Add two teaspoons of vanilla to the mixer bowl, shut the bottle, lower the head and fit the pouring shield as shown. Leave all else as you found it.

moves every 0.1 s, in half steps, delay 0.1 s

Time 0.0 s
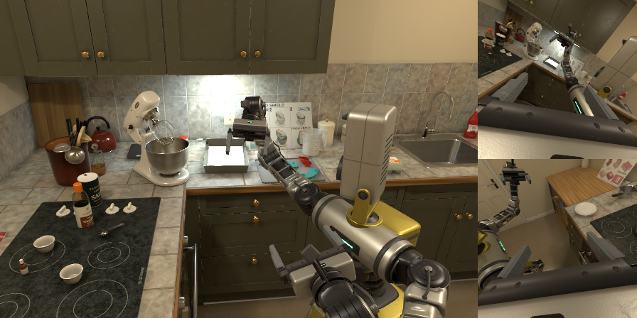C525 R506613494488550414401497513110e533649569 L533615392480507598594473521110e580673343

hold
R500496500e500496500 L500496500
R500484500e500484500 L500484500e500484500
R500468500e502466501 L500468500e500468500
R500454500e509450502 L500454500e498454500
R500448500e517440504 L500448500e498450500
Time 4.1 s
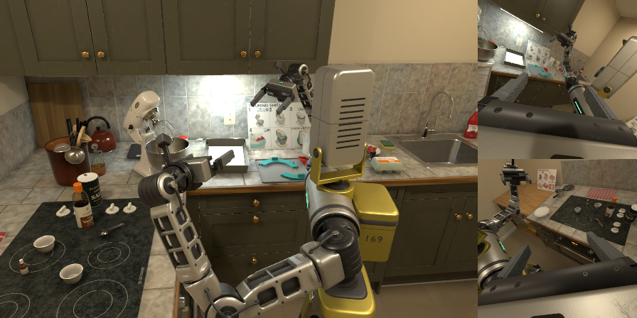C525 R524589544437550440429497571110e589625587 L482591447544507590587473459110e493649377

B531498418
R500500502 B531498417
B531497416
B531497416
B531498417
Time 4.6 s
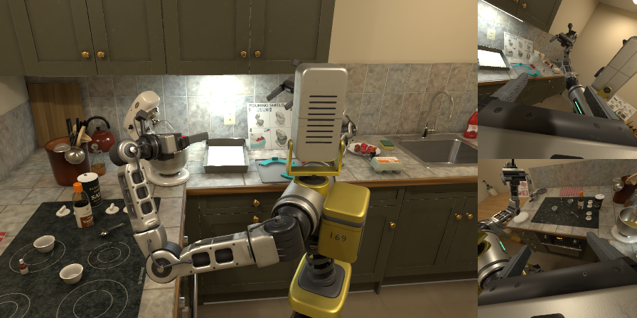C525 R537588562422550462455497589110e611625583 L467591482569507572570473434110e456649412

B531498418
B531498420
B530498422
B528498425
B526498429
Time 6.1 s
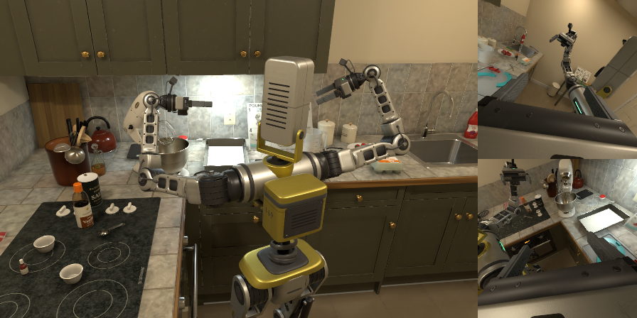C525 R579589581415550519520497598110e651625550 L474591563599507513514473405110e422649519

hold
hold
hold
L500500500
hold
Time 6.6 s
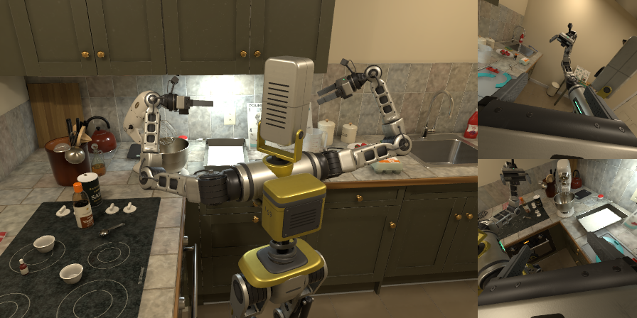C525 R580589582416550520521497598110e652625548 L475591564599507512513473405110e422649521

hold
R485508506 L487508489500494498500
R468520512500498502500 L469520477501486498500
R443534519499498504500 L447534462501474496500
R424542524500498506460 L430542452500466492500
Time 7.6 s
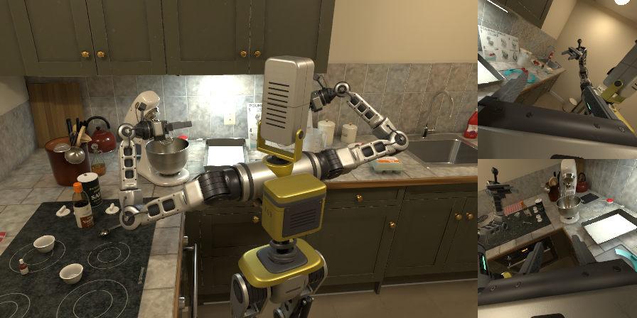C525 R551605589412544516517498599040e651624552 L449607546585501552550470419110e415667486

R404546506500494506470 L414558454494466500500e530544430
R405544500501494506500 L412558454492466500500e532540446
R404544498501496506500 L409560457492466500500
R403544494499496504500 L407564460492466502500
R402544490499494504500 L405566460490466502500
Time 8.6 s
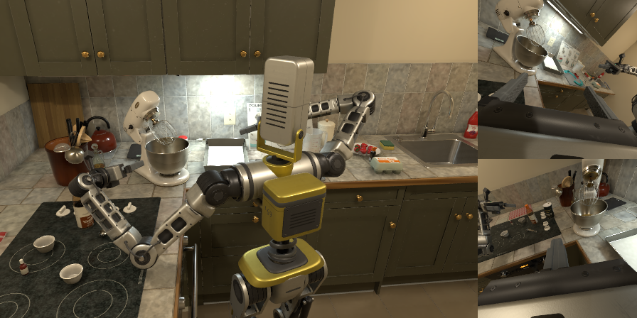C525 R499629586407537507507500600000e622590569 L399641525537515592589465470110e428683460

R409536476499494504500 L403568477487470514500
R429528481500494502500 L402570480487470516500
R451518486500496502500e449510526 L402570482488470518500
R475508492 L403568486488470519500
R493504498 L402568490489470521500
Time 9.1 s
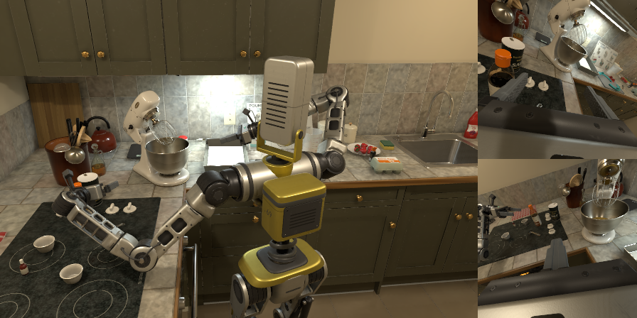C525 R481636581406534502503500600000e599588580 L372659519507528596597477499110e429682456

L401568494490472525500
L406566497492474525500e494502518
L426552500493480520500
L451534502495486514500
L476516502498492509500
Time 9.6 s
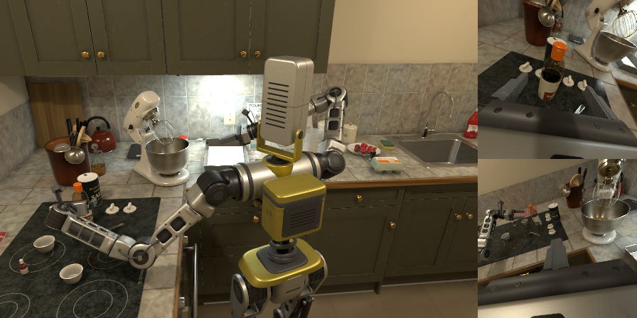C525 R480636581406534502503500600000e598589580 L349676518481535592598498521110e427682458

L492504502
hold
hold
L497504513
L495510528
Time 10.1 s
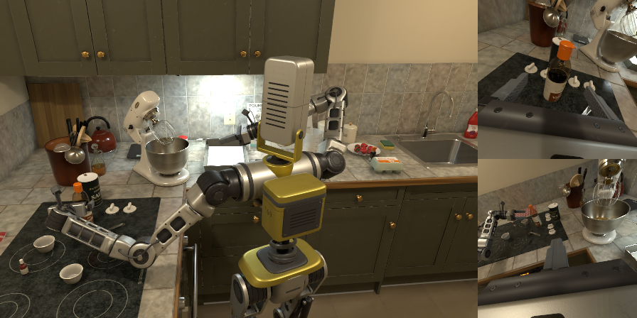C525 R480636581406534502503500600000e598589580 L347677519478534591597500524110e427682459

L490518548
L485522564
L486524568
L487522563500498498500
L489518552
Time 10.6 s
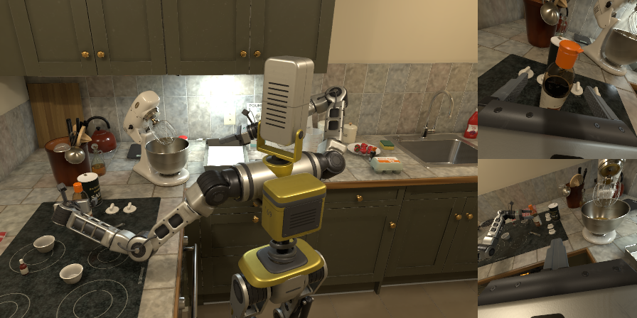C525 R480636581406534502503500600000e598589580 L344683535478534591597500524110e424681467

L491514537e493500531
L495510522
L497506513
hold
L500500502
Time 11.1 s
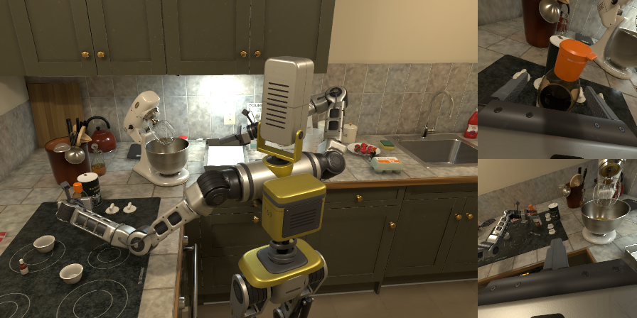C525 R480636581406534502503500600000e598589580 L343685541477535591597499524110e423681472

L500498500502500501460
L500500500500500502460
L500500500500500500460
L500500500500500500460
L500500500500500500490
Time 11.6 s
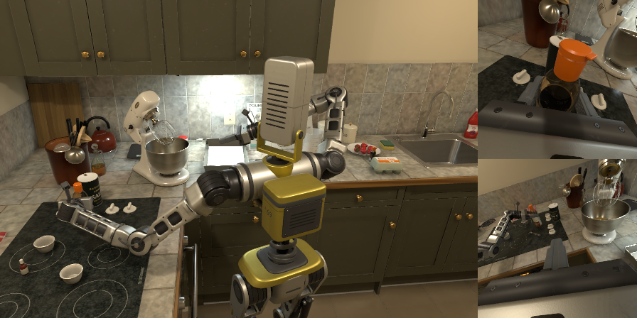C525 R480636581406534502503500600000e598589580 L343685541477534591597500524059e423681472

L500500500500500500490
L500500500500500500490
hold
hold
hold
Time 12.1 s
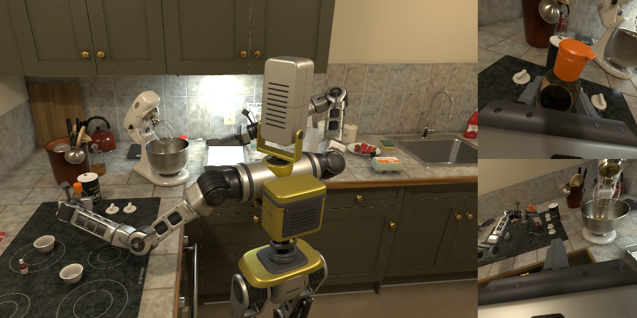C525 R480636581406534502503500600000e598589580 L343685541477534591597500524059e423681472

hold
R516494506 L500492500
R535488514498498500500 L500484500
R562482523497496503500 L500460500
R582478531497496503500 L502438500
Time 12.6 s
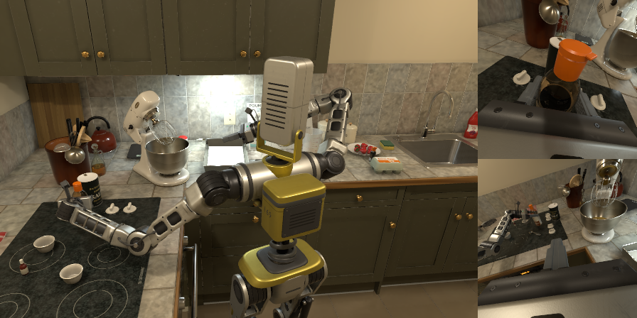C525 R487634584406533501501501600000e608593580 L342682542477534591597500524059e422680472

R595476533499496502500 L509424502500502500500
R597478533500496500500 L521424509500504500500
R599484530500496498500 L543436522500508500500e498496500
R593488526501496498500 L569452534500512500500
R575494518 L583462541502516500500
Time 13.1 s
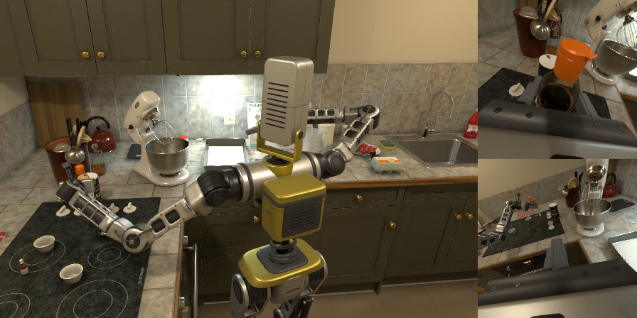C525 R511629591406533498498502600000e630605573 L349666545481535592598500520059e420677470

R551498512501498498500 L590468543502518500500
R524500506 L590472543500518500500e512518507
R507500502502500500500 L591472543500518502500
R500500500 L591472543502516500500
L591474543500516500500
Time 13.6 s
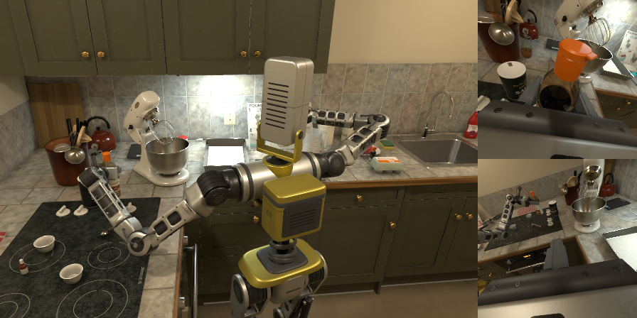C525 R520629593406534497497500600000e639613567 L374658556496534594600500505059e423681471

L593476542500518500500
L593476542500518500500e504506517
L593476540500516500500e505506521
L593478540500516500500e504504522
L594480538502516500500e502504522
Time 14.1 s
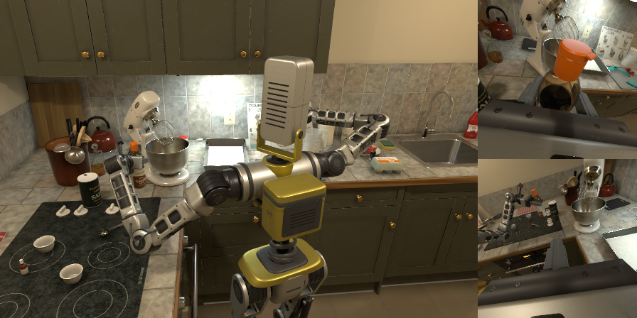C525 R520629593406534497497500600000e639612567 L400651567510534593599500490059e425683474

L594480538502516500500e500504525
L594482538500516500500e499500529
L594484538500514500500e500500533
L596486537500514500500e503500536
L596488537500516500500e505500542
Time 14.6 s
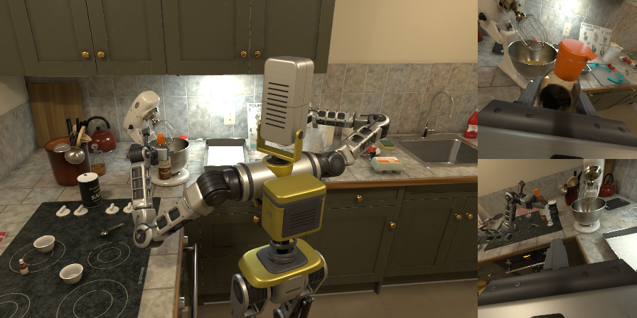C525 R520629593406534497497500600000e639612567 L426647578523534591597499476059e425684482

L596488537500516502500e508500546
L596490535500514502500e509500549
L597492533500514500500
L597494533500514500500
L597494533500514500500
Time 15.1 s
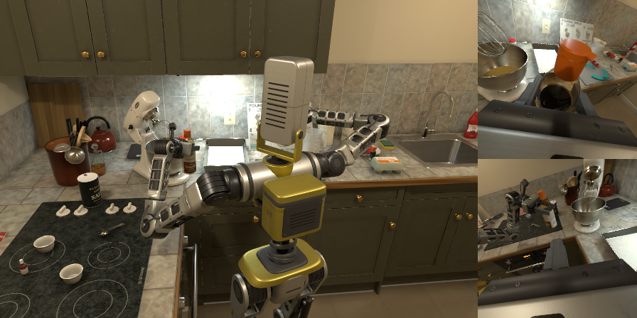C525 R520629593406534497497500600000e639612567 L452645587535534587593500463059e427683495

L597496533500514500500
L597498533500512500500e536504559
L597500533500512500500
L597502531500512500500
L597504531500512500500
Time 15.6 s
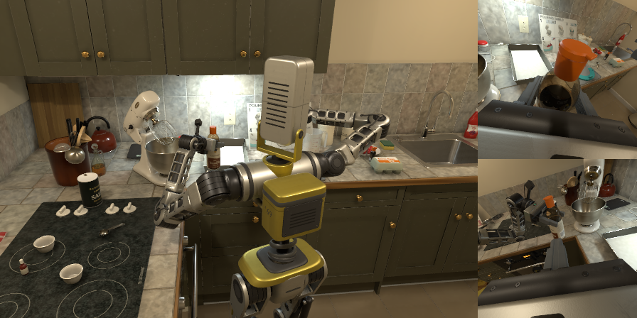C525 R520629593406534497497500600000e639612567 L479645596545534582588500452059e435683510

L597504531502512500500
L596506529500512500500
L596508527500512500500
L591508526500510498500e554502540
L571506521500508498500
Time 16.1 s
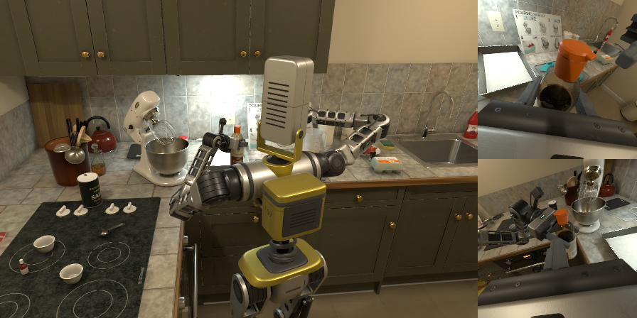C525 R520629593406534497497500600000e639612567 L506647604554534577582500442059e447683523

L547504515500506500500
L522502507
hold
hold
hold
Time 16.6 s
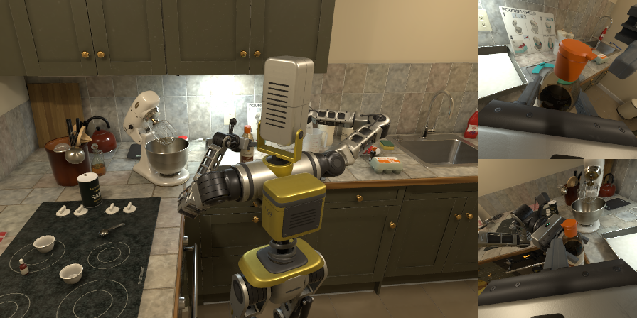C525 R520629593406534497497500600000e639612567 L515648607557534575580500440059e454683528

hold
R484502502
R469506506
R459508509
R460506506500498500500
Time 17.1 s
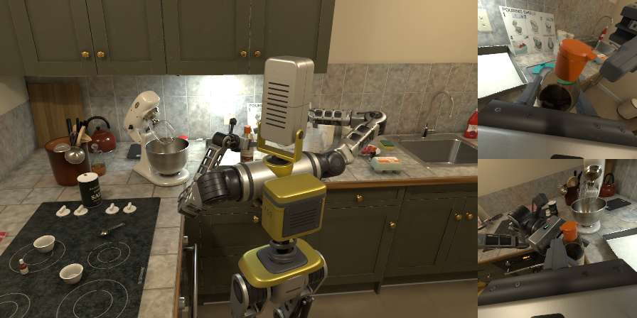C525 R516630594406534497497500600000e636610569 L514648607557534575580500440059e454683528

R472504503
R485500500500500500500
R494496500
R498490500
R500488500
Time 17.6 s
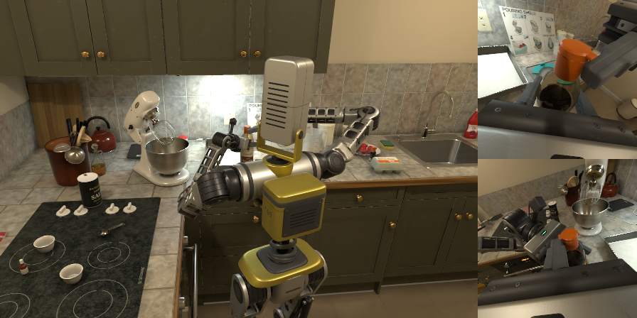C525 R510630595406534496496500600000e630607574 L515648607557534575580500440059e454683528

R502488500
R500488500
R500486500
R499482502
R500478506
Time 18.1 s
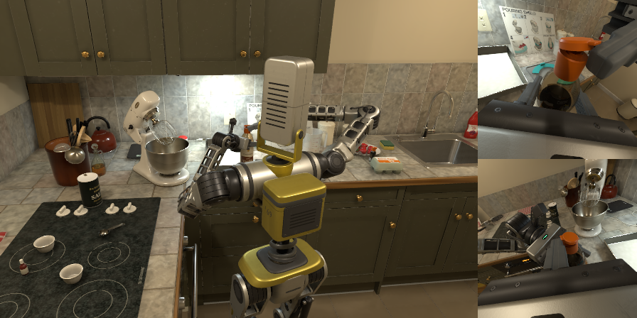C525 R510626595406534496496500600000e630605573 L514648607557534575580500440059e454683528

R500476508
R499476511
R497478513
R496480516
R497484519
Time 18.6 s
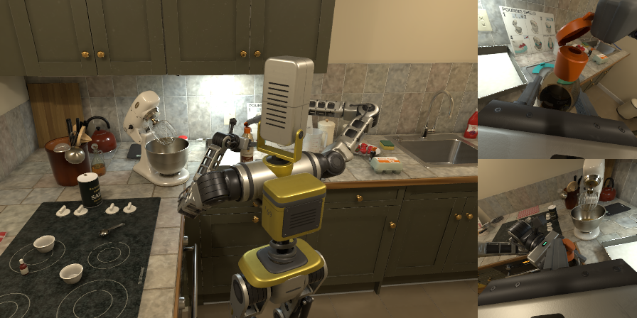C525 R510620598406534496496500600000e629603573 L514648607557534575580500440059e454683528

R497488521
R496492524
R494496526
R494500526
R496500526
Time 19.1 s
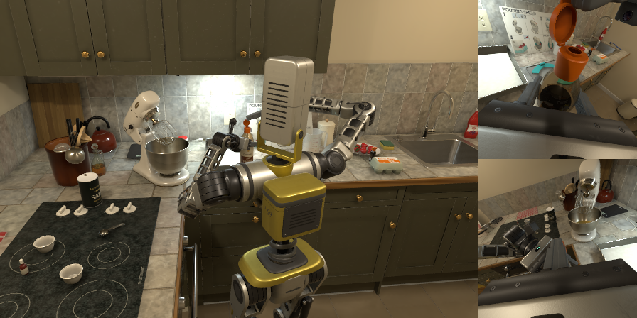C525 R509618605406534496496500600000e626602575 L514648607557534575580500440059e454683528

R498502523
R496502517
R498502509
hold
hold
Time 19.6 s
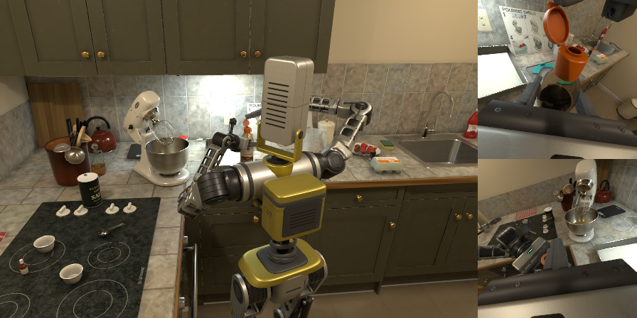C525 R508618609406534496496500600000e623603577 L514648607557534575580500440059e454683528

hold
R511496501
R523492502
R540492504500504498500
R556498508497510497500
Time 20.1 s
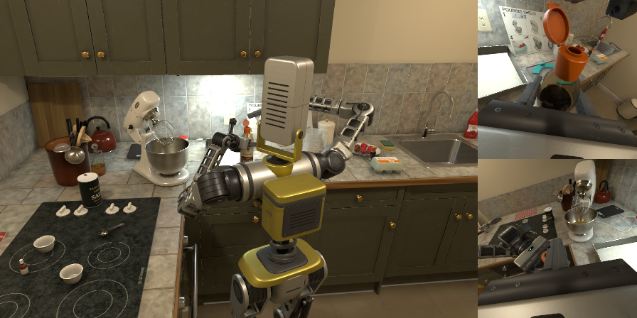C525 R513617610406535498497500600000e627604575 L514648607557534575580500440059e454683528

R567516518497518497500
R569534528497526495532
R571546534494532493500
R571550534494536491500
R571550534494536491500
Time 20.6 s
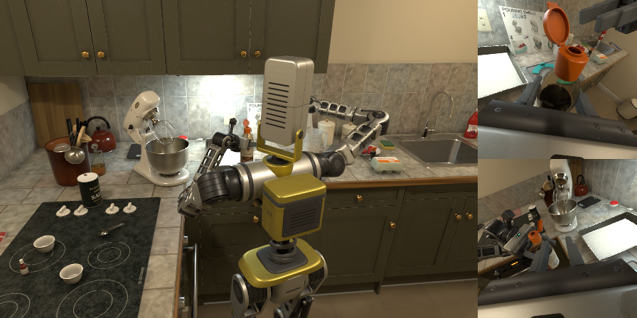C525 R530625616409539516519504598032e638609567 L514648607557534575580500440059e454683528

R571548534494536493500
R571550535494538493500e533540467
R571548534494538493500e529546470
R564546531494534493500e522534474
R559544530492532494500e514488467
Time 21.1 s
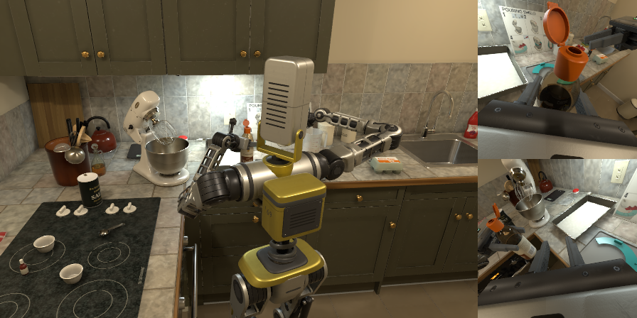C525 R549638625422545543551507585032e647619557 L515648607557534575580500440059e454683528

R562546532492534494500e505444462
R569546534494538493500e494426462
R571548534495538495500e482418470
R570548532493536496500e477426481
R568546530493536496500e486464493
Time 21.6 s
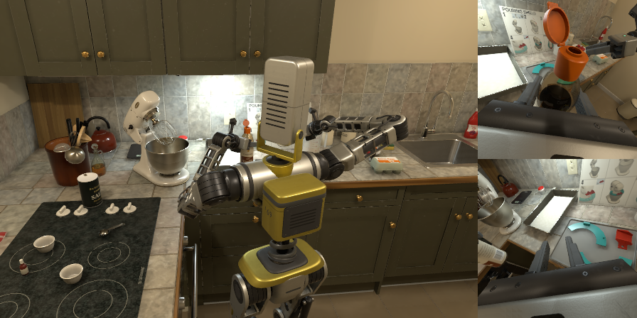C525 R567651634442552563577509564032e647607548 L514648607557534575580500440059e454683528

R566546531493538496500e507516502
R566546533493538498500e518548508
R567544535493538498500e517552510
R564544531493538498500e510546514
R563544529493538496500
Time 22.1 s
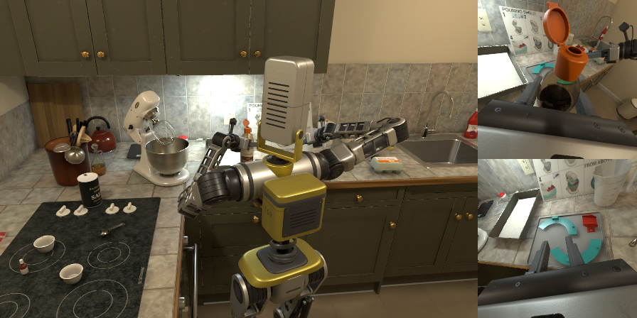C525 R585663642467558575594510533032e648610548 L515648607557534575580500440059e454683528

R563544529493536496500
R561546530493536498500
R561544530493538498500
R561544528491538498500
R560544526491536498500
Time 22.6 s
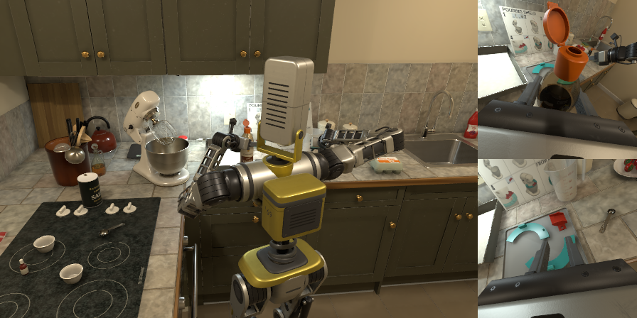C525 R603676651498564577599509495032e649625555 L514648607557534575580500440059e454683528

R560544526491536498500
R558542526493536496500
R558542526493536498500
R558542526491536498500
R556542525491538498500
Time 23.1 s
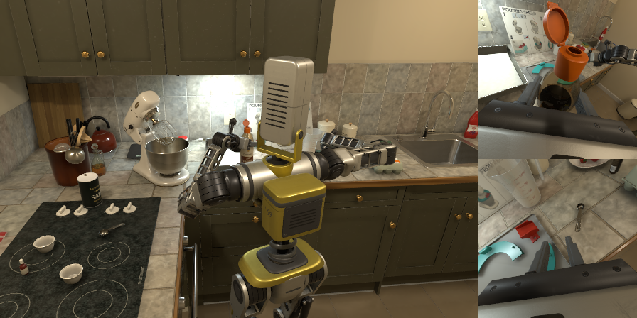C525 R620688658524570567592505461032e646643561 L514648607557534575580500440059e454683528

R554542523491536498500
R551540522491534498500
R542532518491530498500
R528522513495522497500
R517512508498510499500
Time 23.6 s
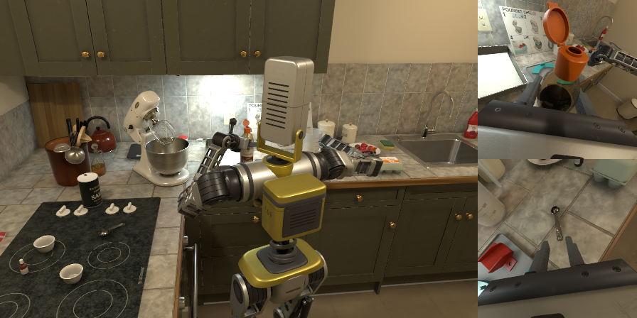C525 R631698663541574552578500437032e639656567 L515648607557534575580500440059e454683528

hold
hold
hold
R504508507
R510520516
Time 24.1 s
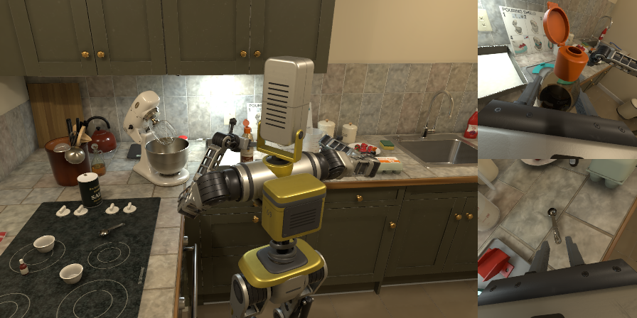C525 R633699664543575551576500436032e637657569 L514648607557534575580500440059e454683528

R519536526
R525544533502498500500
R523542533
R518534529
R513524517
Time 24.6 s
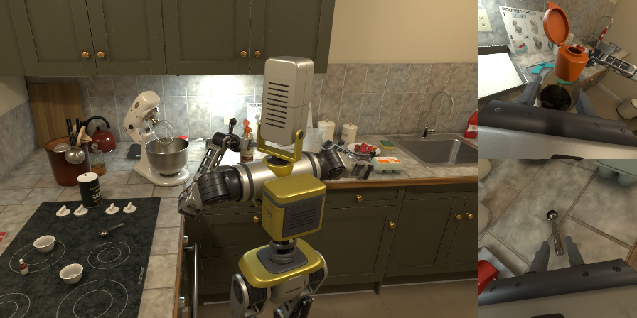C525 R638709671543574551577500436032e632662572 L515648607557534575580500440059e454683528

R509516510
R506508507
R503504505
hold
R500502500
